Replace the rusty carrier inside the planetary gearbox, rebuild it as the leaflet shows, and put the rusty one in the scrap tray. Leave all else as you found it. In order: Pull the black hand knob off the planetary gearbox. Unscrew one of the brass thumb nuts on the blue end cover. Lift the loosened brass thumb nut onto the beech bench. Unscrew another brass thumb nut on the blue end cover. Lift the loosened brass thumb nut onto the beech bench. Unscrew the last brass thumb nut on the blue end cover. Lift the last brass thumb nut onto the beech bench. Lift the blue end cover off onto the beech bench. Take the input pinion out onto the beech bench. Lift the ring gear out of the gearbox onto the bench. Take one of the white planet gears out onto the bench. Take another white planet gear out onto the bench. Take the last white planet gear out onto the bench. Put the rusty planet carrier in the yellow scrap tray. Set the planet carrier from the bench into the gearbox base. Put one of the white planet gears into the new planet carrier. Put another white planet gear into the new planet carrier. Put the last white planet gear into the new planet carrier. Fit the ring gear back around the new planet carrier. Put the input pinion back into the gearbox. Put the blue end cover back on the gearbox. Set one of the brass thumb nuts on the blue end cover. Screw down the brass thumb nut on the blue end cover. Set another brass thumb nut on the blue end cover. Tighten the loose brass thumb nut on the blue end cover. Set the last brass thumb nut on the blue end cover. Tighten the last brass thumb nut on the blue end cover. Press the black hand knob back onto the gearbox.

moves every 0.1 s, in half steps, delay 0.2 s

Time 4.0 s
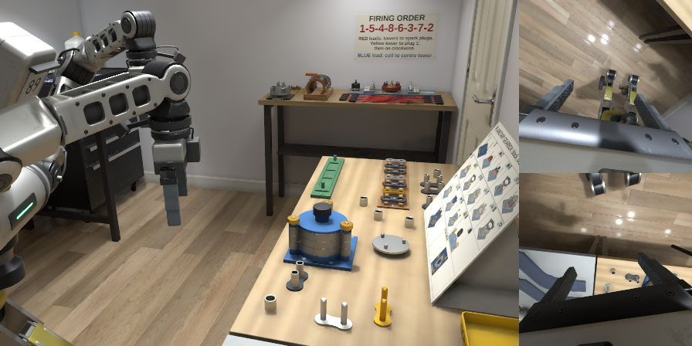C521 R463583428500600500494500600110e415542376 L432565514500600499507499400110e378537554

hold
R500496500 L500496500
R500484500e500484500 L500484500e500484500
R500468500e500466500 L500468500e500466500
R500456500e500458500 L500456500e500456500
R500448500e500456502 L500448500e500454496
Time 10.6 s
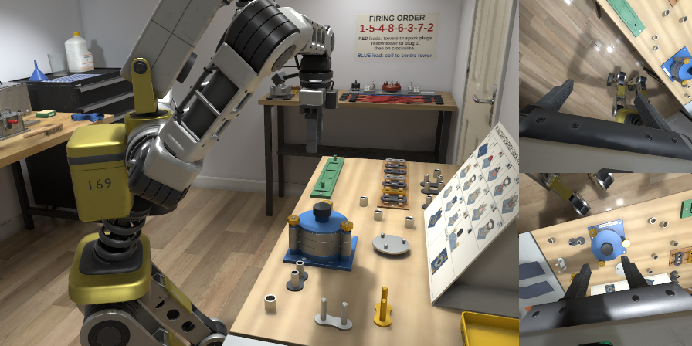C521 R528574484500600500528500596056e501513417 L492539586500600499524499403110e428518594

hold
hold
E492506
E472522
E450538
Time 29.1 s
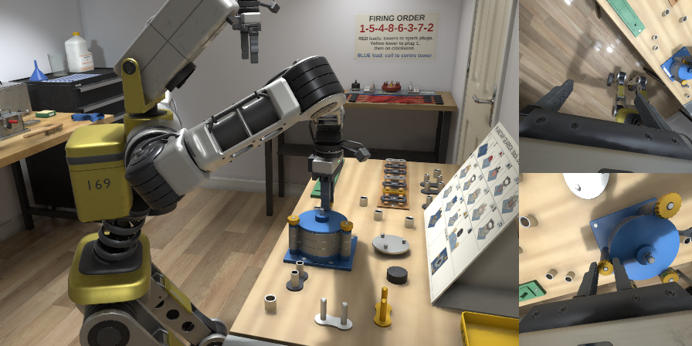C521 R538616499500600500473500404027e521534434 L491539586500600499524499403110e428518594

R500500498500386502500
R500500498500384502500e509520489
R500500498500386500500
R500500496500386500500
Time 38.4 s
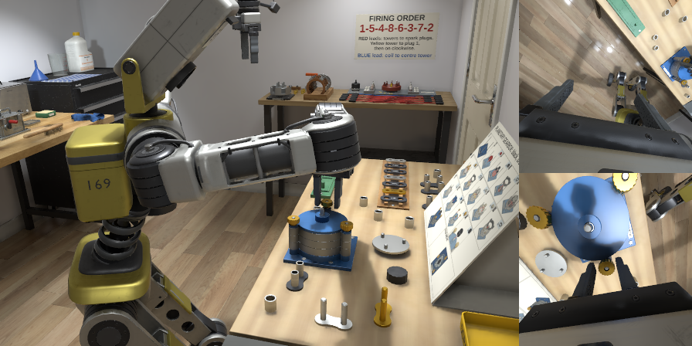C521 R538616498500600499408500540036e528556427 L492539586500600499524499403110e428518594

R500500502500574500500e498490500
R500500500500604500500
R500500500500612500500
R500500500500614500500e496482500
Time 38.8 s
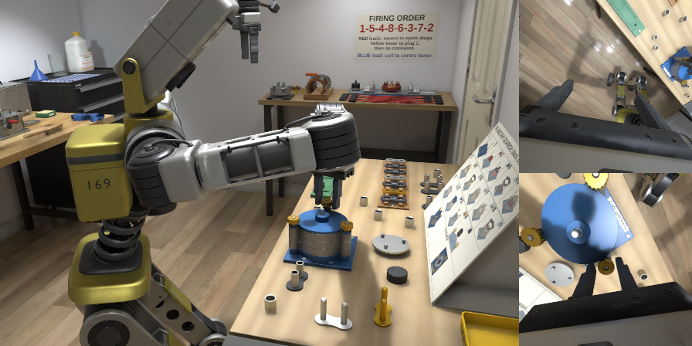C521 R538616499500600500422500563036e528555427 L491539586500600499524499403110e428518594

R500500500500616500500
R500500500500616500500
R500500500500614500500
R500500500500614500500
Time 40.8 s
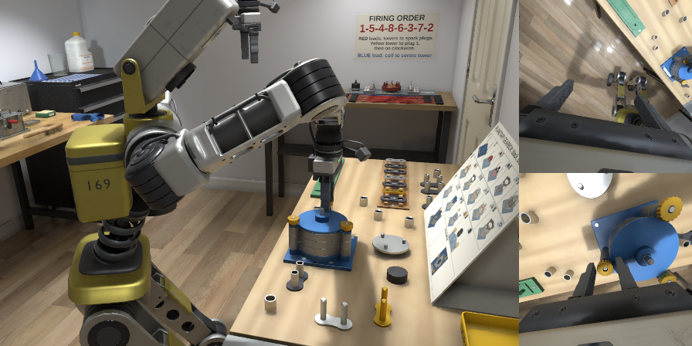C521 R538616499501600500457500410036e521535433 L491539586500600499524499403110e428518594

R500500500500542502500
R500500500500510500500
R500500500
hold
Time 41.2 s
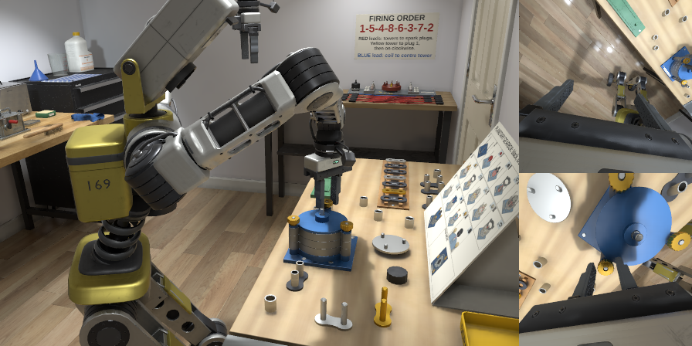C521 R538616499500600500418500443036e519531436 L491539586500600499524499403110e428518594

hold
R500500500500500500464
hold
hold
hold
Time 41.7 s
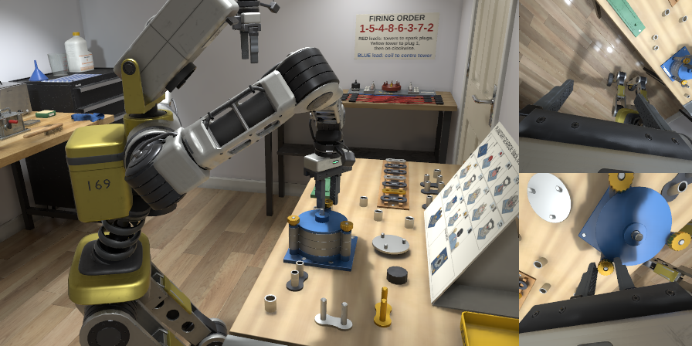C521 R538616498500600500418500443026e519531436 L491539586500600499524499403110e428518594

R500500500500492500500
R500500500500450500500
R500500500500408500500
R500500500500390500500
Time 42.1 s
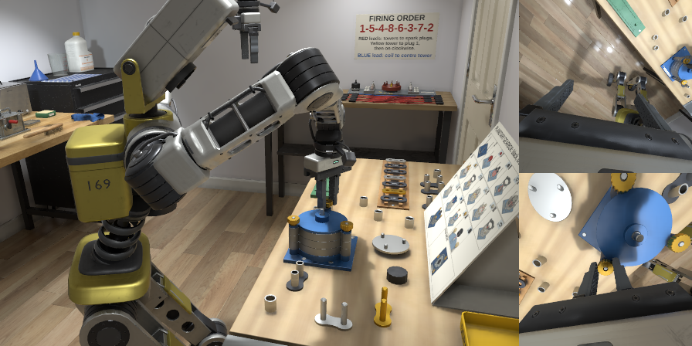C521 R538616498500600500423500437026e519531435 L491539586500600499524499403110e428518594

R500500500500386500500
R500500500500386500500e511520489
R500500498500386500500
R500500498500384500500
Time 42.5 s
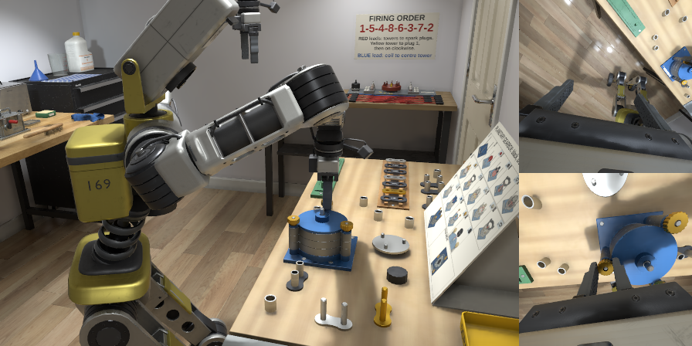C521 R538616499500600500495500400026e522537432 L491539586500600499524499403110e428518594

R500500498500384500500
R500500498500386500500
R500500496500386500500e505516492
R500500496500386500500
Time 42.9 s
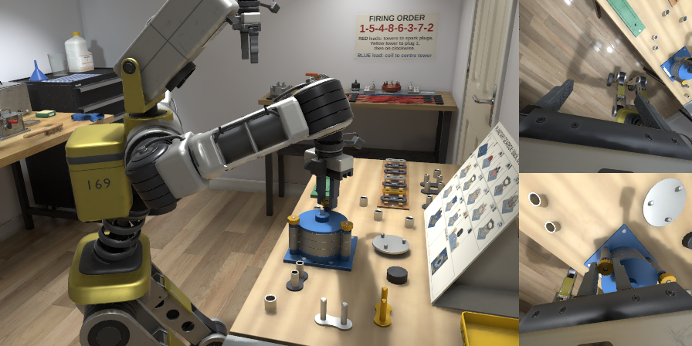C521 R538616499500600500574500432026e524542431 L491539586500600499524499403110e428518594

R500500496500386500500
R502500496500386500500
R502500496500386500500e504512494
R502500496500386500500
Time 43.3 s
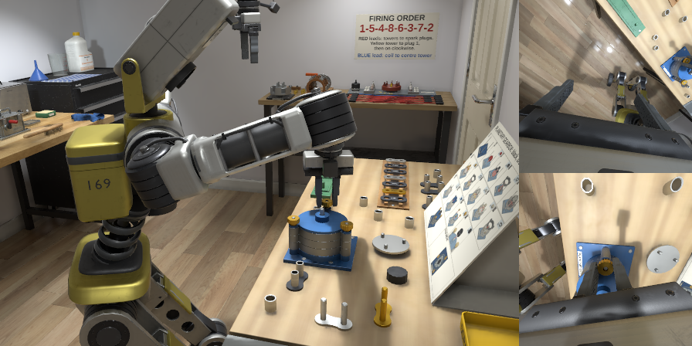C521 R537616499500600500599500513026e526546429 L491539586500600499524499403110e428518594

R502500496500384500500
R504500496500384500500
R504500496500386500500
R504500498500386500500e502508496
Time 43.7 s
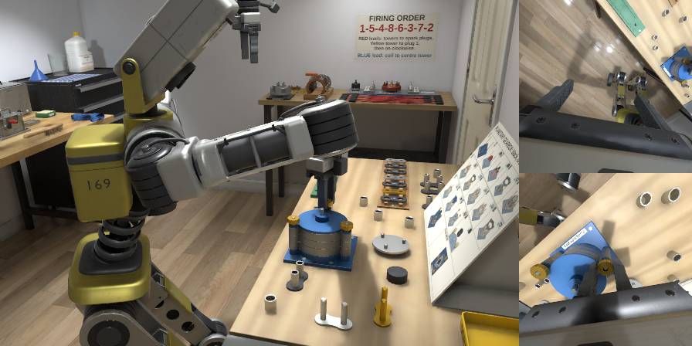C521 R537616499500600500553500585026e527550428 L491539586500600499524499403110e428518594

R504500498500386500500
R504500498500386500500
R504500498500386500500
R504500500500386500500
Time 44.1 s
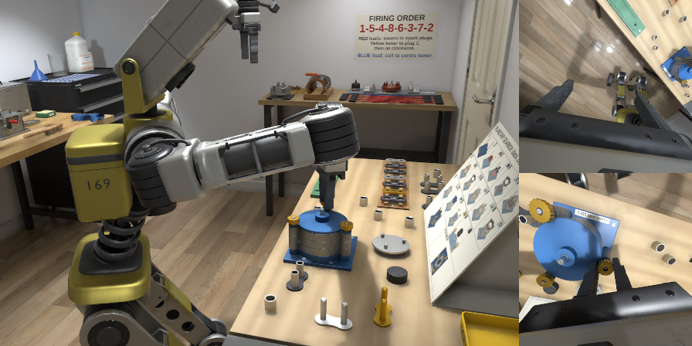C521 R537616499500600500470500595026e528552428 L491539586500600499524499403110e428518594

R504500500500394500500e502508498
R504500500502434500500
R502500500500476500500
hold
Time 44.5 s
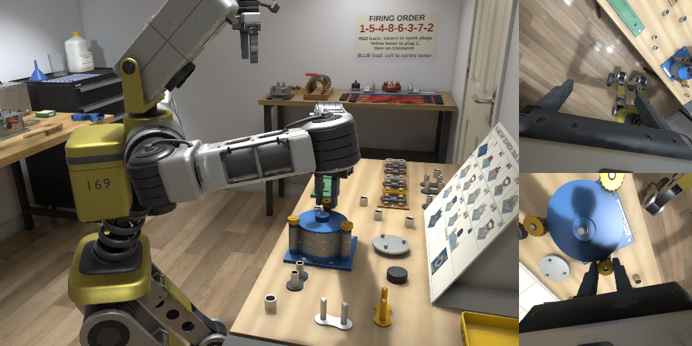C521 R537616498500600500411500545026e528555427 L491539586500600499524499403110e428518594

hold
R502500500500502500510
hold
hold
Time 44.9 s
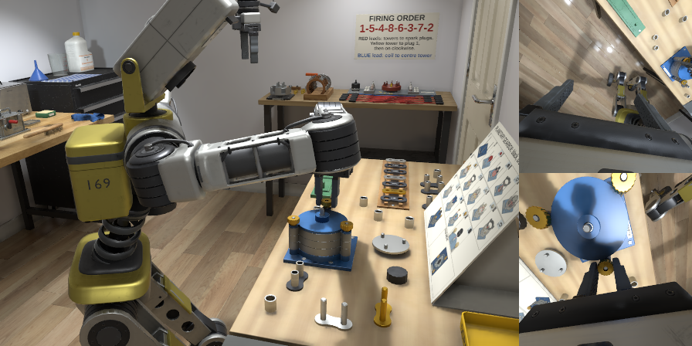C521 R537616498500600500408500540029e528556427 L491539586500600499524499403110e428518594

hold
R500500502500508500500
R500500502500548500500
R500500500500592500500
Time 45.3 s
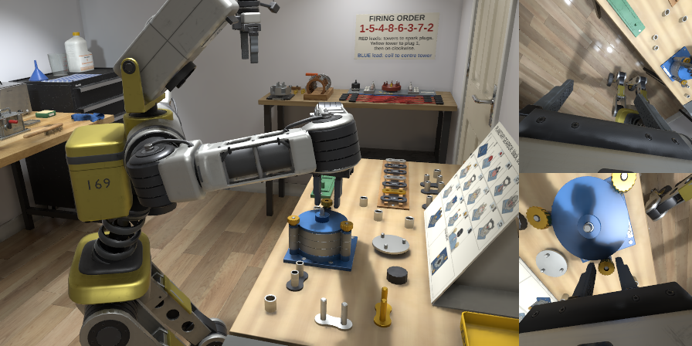C521 R538616498500600500409500542036e528556427 L491539586500600499524499403110e428518594

R500500500500612500500e496484500
R500500500500614500500
R500500500500614500500
R500500500500614500500
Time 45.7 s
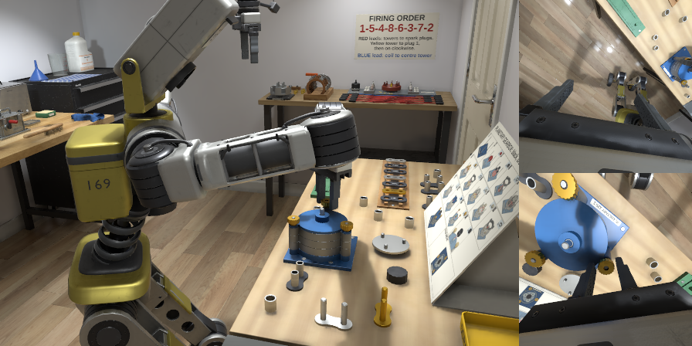C521 R538616499500600500456500590036e528554428 L491539586500600499524499403110e428518594

R500500500500614500500e496484500
R500500500500616500500
R500500500500616500500
R500500498500614500500
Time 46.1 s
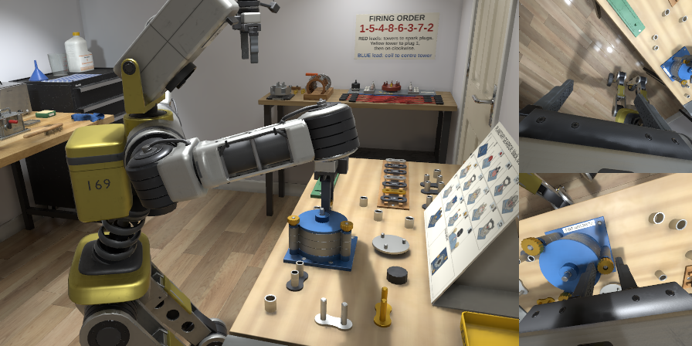C521 R538616499500600500540500592036e527551428 L491539586500600499524499403110e428518594

R500500500500614500500e494480502
R500500500500614500500
R500500500500614500500
R500500500500616500500
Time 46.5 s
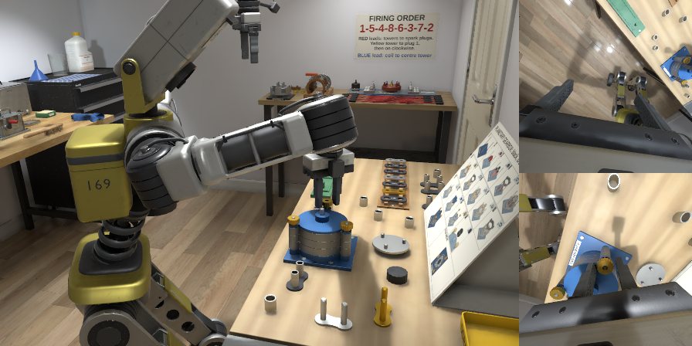C521 R538616498500600500596500528036e526548429 L491539586500600499524499403110e428518594

R500500500500616500500e492476507
R500500500500614500500
R500500500500614500500
R500500500500614500500
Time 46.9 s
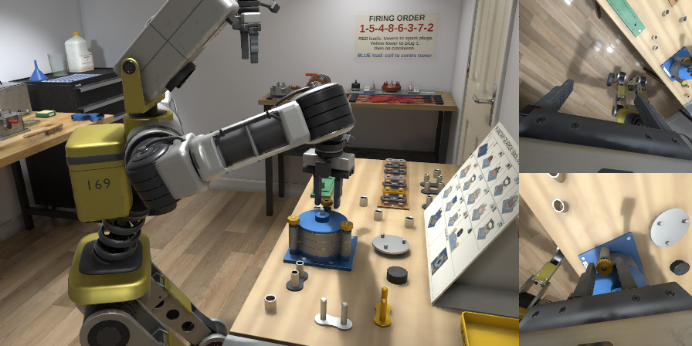C521 R538616498500600500583500444036e525543430 L491539586500600499524499403110e428518594

R500498500500614500500
R498500500498614500500e487472513
R500500500500614500500
R500500500500614500500
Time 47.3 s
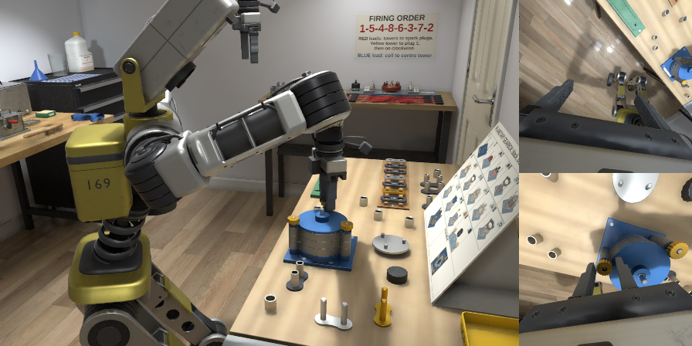C521 R538616498500600500510500401036e523539431 L491539586500600499524499403110e428518594

R500500500500614500500
R500500500500608500500
R500500500500566500500
R500500500500522500500
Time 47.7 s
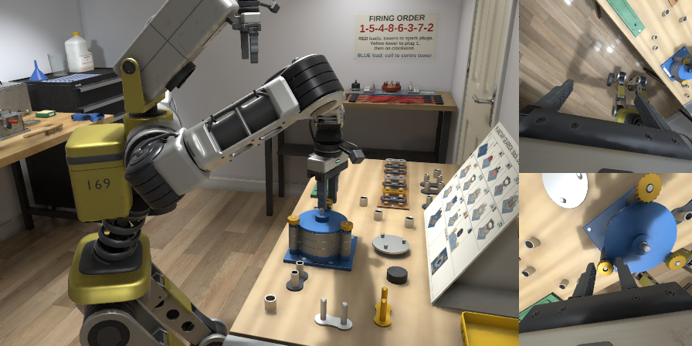C521 R538616499500600500431500428036e520533434 L491539586500600499524499403110e428518594

hold
hold
R500500500500500500464
hold
hold
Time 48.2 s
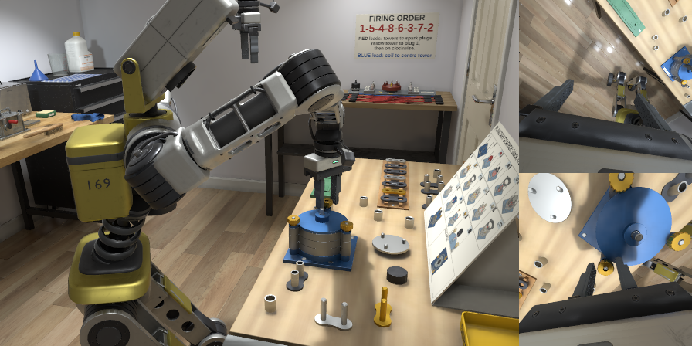C521 R538616498500600500418500443036e519531435 L491539586500600499524499403110e428518594

hold
R500500500500492500500
R500500500500452500500e504508498
R500500500500408500500
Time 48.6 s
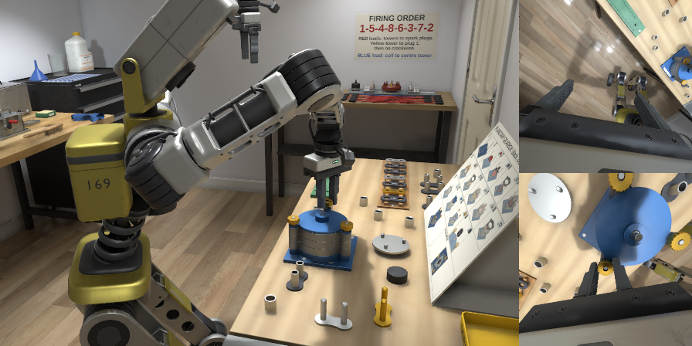C521 R538616498500600500418500442026e519531435 L491539586500600499524499403110e428518594

R500500500500388500500
R500500500500386500500
R500500500500386500500
R500500498500384500500
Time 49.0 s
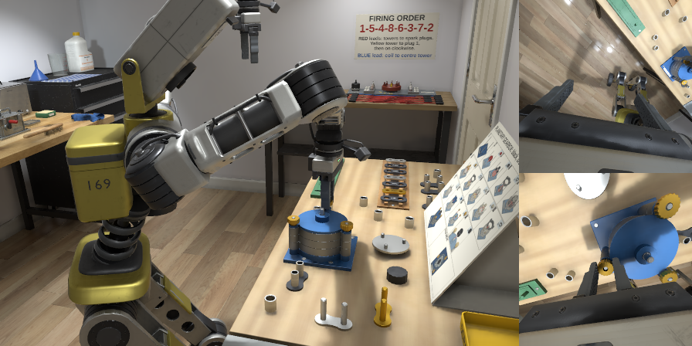C521 R538616499500600500473500404026e521535433 L492539586500600499524499403110e428518594

R500500498500384500500e508516493
R500500498500386500500
R500500498500386500500
R500500496500386500500
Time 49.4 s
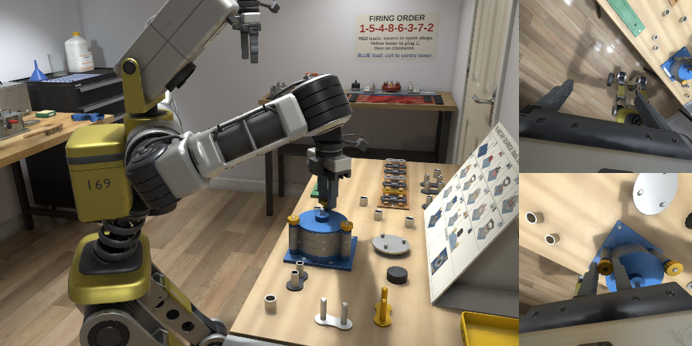C521 R538616499500600500557500418026e524540431 L491539586500600499524499403110e428518594

R500500496500386500500
R500500496500386500500
R502500496500386500500e504512494
R502500496500386500500
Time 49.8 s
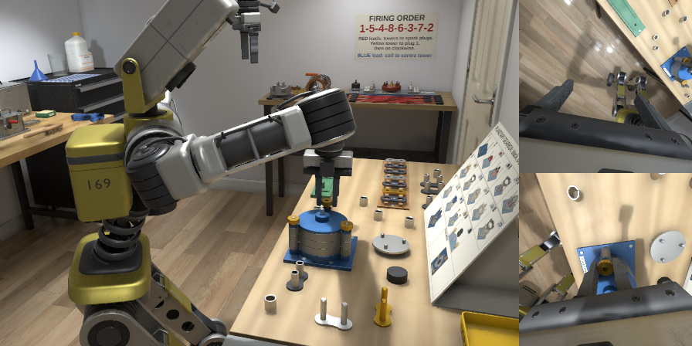C521 R537616499500600500600500491026e526545429 L491539586500600499524499403110e428518594

R502500496500386500500
R502500496500384500500
R504500496500384500500
R504500496500386500500e502508496
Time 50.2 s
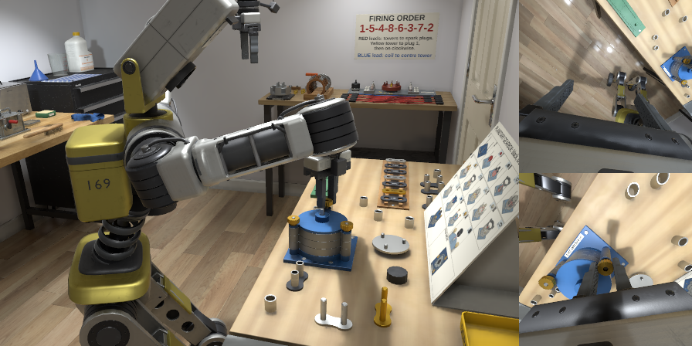C521 R537616499500600500571500571026e527549428 L491539586500600499524499403110e428518594

R504500498500386500500
R504500498500386500500
R504498498502386500500
R504496498502386500500
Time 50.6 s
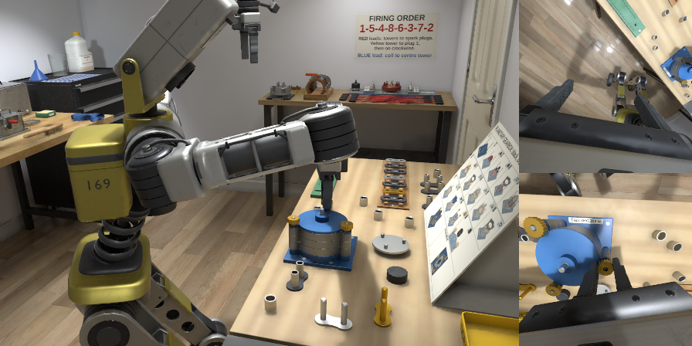C521 R537615499500600500491500600026e527552428 L491539586500600499524499403110e428518594

R504496500500386498500e502506502
R502498500500394498500
R502498500500434498500
R502498500500476500500
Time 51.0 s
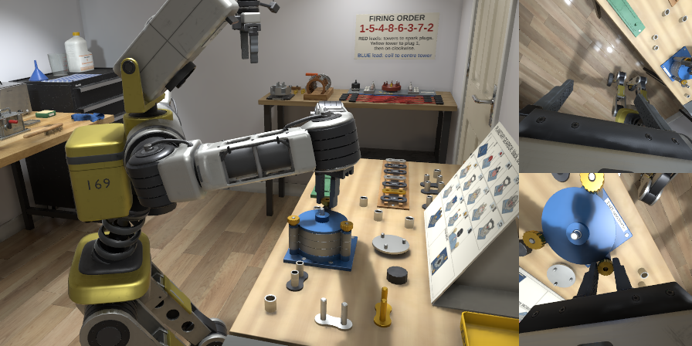C521 R537615498500600500418500558026e528555427 L491539586500600499524499403110e428518594

hold
hold
R502484500
R502468500
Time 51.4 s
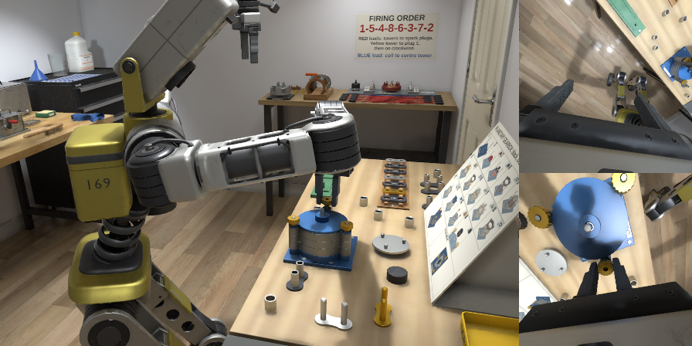C521 R537615498499600500408500540026e528556427 L491539586500600499524499403110e428518594

R500458496500508498500
R497458490500514500500
R496466476500532500500
R495476460500552500500e489478461
